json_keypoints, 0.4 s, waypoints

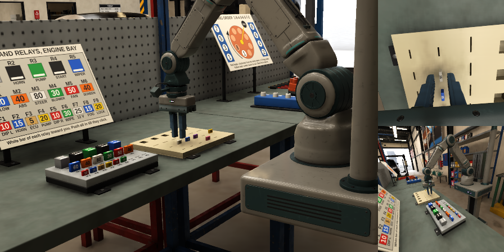R 551 -52 905, -1 0 -100, 100 -2 -1, 20. Base. Camera -342 1062 1247, 59 -78 -22, -80 -60 -4
{"arm": {"points": [551.9, -51.3, 1025.0, 530.6, -51.1, 905.2, 570.9, -51.9, 904.8]}, "base": [0.0, 0.0, 0.000]}

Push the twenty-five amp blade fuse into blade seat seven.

{"arm": {"points": [551.9, -51.6, 1005.9, 530.7, -51.5, 886.1, 571.1, -52.1, 885.7]}}
